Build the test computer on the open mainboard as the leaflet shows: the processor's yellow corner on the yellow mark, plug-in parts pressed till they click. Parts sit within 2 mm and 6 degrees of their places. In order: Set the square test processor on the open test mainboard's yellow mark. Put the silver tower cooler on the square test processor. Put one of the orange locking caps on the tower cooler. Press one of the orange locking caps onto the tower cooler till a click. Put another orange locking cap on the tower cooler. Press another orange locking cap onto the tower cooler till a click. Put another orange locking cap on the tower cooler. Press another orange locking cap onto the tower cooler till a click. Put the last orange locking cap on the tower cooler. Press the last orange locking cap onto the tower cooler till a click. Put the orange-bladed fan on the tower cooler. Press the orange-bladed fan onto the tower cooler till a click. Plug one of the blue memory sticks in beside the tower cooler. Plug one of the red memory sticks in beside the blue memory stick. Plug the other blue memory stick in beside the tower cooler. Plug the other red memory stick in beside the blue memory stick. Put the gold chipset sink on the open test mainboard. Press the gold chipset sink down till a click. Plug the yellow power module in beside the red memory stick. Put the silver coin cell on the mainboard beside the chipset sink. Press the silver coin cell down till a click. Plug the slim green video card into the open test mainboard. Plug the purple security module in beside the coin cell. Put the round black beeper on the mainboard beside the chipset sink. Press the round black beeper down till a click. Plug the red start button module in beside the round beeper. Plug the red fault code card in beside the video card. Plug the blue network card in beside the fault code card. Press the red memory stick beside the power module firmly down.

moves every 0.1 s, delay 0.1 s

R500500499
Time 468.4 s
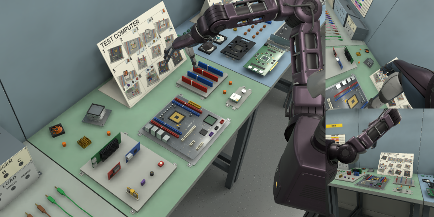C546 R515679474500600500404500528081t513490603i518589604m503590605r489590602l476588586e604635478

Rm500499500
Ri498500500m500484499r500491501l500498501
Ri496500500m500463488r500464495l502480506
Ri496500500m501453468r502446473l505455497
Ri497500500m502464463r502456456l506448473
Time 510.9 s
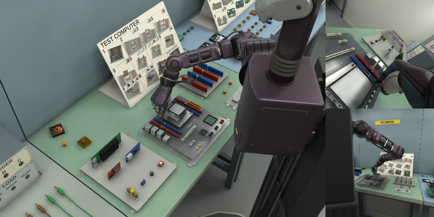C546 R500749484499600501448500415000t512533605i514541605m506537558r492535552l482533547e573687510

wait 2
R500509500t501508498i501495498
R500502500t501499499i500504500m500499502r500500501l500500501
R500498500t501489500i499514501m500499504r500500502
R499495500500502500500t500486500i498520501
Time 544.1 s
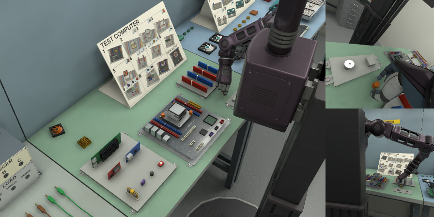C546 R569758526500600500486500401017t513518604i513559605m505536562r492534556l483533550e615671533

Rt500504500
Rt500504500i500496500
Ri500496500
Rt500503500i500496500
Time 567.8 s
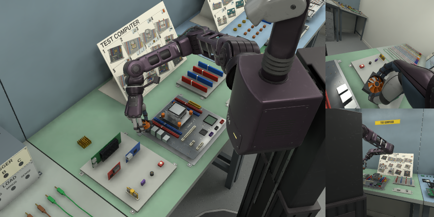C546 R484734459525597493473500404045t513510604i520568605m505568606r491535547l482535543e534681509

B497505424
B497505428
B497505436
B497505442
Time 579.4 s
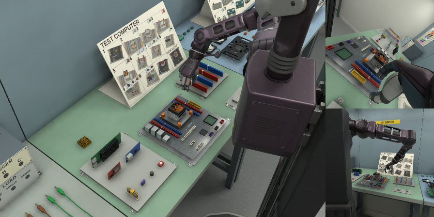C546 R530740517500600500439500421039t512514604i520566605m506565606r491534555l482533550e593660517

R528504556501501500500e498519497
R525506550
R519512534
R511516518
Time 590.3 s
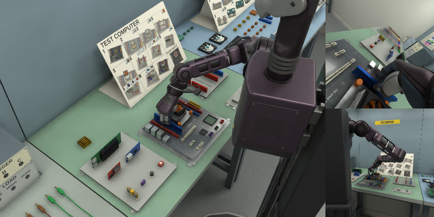C546 R505750474498600500437499422000t513533603i520545605m506546605r491536547l481535543e581691507

hold
Rt506536477i495481490m498481488
Rt501514495i498493498m499493497
Rt500499500i500501500m500501500
R501499500t500497500i500503500m500503500
Rt500496499i500505499m500504499
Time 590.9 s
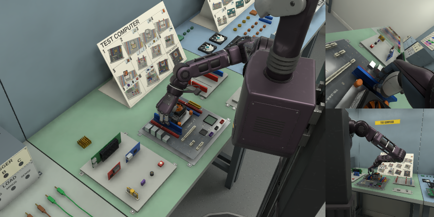C546 R505750474499600500437500422004t513531604i520547606m505547606r491536547l481535543e581691507

hold
Ri500502500m500502500
Rt500499500r500499501l500500501
Rt500499501r500500503l501498502
R499499499r500498505l501499504
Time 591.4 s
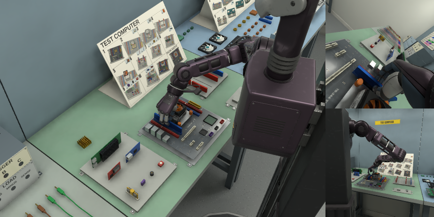C546 R506750474499600501437500422011t513528603i520551605m505551605r491536547l481535543e581691507

R499497499t500500501r500499503
R500492499r500498503l500500502
R500486500r500499503l500500501
R502477503r500499503l500500501
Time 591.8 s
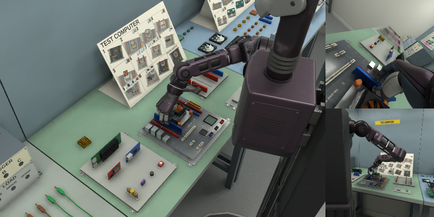C546 R505748474499600501437500422011t513527604i520551605m505551605r492534551l482534547e581690508

R506471510l500500501
R514473526r500500502l500500501
R522479543l500500501
R528489554l500500501
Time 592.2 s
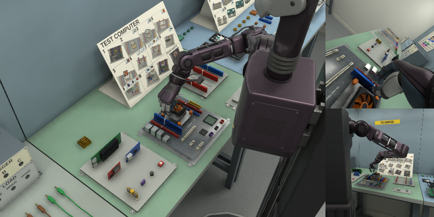C546 R508738479499600501437500422011t513527604i520551605m505551605r492533555l482533548e584681512

R529496557500499499500l501499502
R529499557
R529500557
R529500558
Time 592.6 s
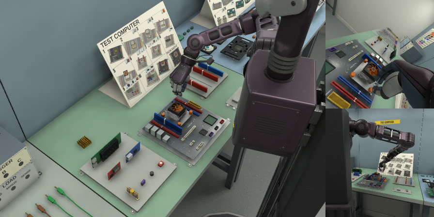C546 R520735503499600500438500422011t513527604i520551605m505551605r492533556l482533550e591662517

R528502556500499500500
R526508552e501514498
R523516544
R515523527500500499500
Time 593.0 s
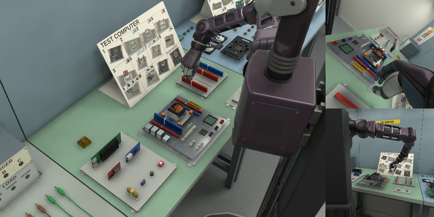C546 R532737527499600500438500421011t513527604i520551605m505551605r492533556l482532550e592658517

R507526510
R501518500500499499500
hold
hold
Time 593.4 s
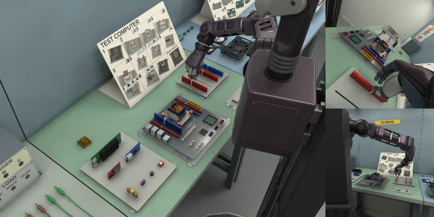C546 R536745535499600500438499422011t513527604i520551605m505551605r492533556l482532550e590670515

hold
hold
hold
R499508498t500496500i500505500m500505500
R499517498
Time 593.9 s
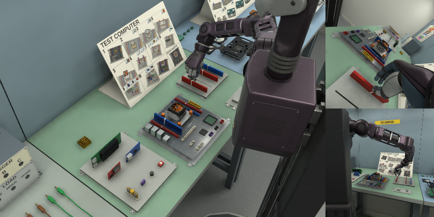C546 R536746534500600500439500421011t513527604i520551605m505551605r492533556l482532550e590671515

R500519498i500504500
R500515499m500501500
R500508499
hold
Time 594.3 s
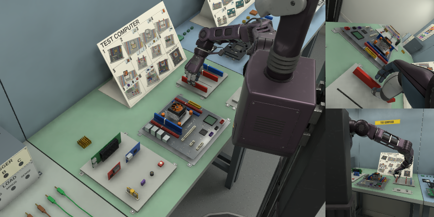C546 R536752534500600499439499421020t513523604i520556605m505556605r492533556l482532550e588677513

hold
hold
Rt500504500i500495500m500495500
hold
Rt500504500i500495500m500495500
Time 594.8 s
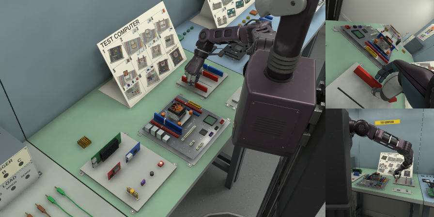C546 R536753534500600500439500421018t513524604i520555605m505555605r492533556l482532550e588678513

Rt500504500i500495500m500495500
Ri500495500m500495500
Rt500503500i500495500m500495500
Rt500504500i500494500m500495500
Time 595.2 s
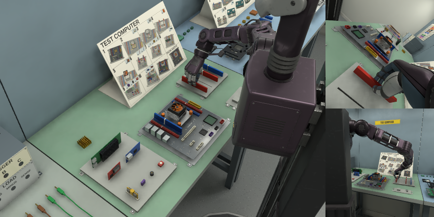C546 R536753534500600500439500421007t513529604i520548606m505548605r492533556l482532550e588678513

Rt500501500i499497500m500499500
Rt501506498i499498498m500498498r500500499l500501499
Rt501511496i498497497m499496497r500500497l500500498
Rt501513495i499496497m499495497
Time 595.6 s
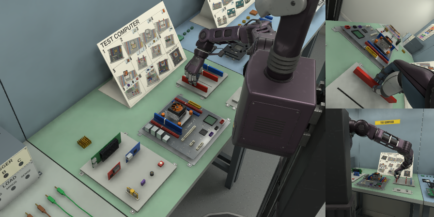C546 R536753534500600500439500421004t513529605i520546606m506546606r492533556l482533550e588677513

R499499499t501511496i499495498l501500498
Ri499494498m500494497r500500498l501501498
R500497499r500500498
R500494499r500500498l500500498
